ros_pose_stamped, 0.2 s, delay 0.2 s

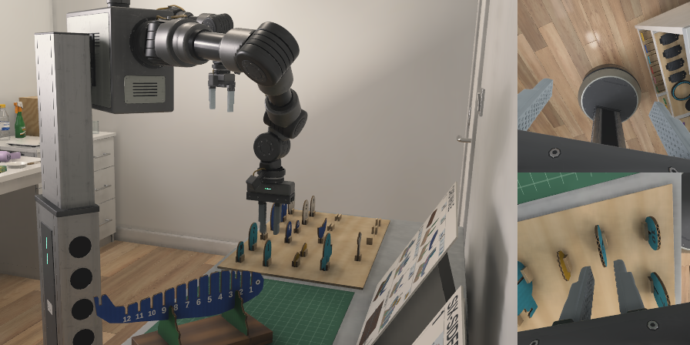R 230 -494 96, 0 0 -100, -59 81 0, 24. L 501 169 332, 0 0 -100, 0 -100 0, 110. Base. Camera -604 -1583 515, 58 79 -20, 81 -59 3
right_pose: {position: {x: 0.2300, y: -0.4943, z: 0.0955}, orientation: {x: 0.307, y: -0.952, z: 0.000, w: 0.001}}
right_gripper: {position: 0.0239}
left_pose: {position: {x: 0.5012, y: 0.1686, z: 0.3322}, orientation: {x: 1.000, y: 0.000, z: 0.000, w: 0.000}}
left_gripper: {position: 0.1100}
base: {forward: 0.0000, left: 0.0000, turn_left: 0.000}

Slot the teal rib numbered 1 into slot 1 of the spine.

right_pose: {position: {x: 0.2307, y: -0.4944, z: 0.0669}, orientation: {x: 0.307, y: -0.952, z: 0.000, w: 0.000}}
left_pose: {position: {x: 0.5006, y: 0.1683, z: 0.3326}, orientation: {x: 1.000, y: 0.000, z: 0.000, w: 0.000}}
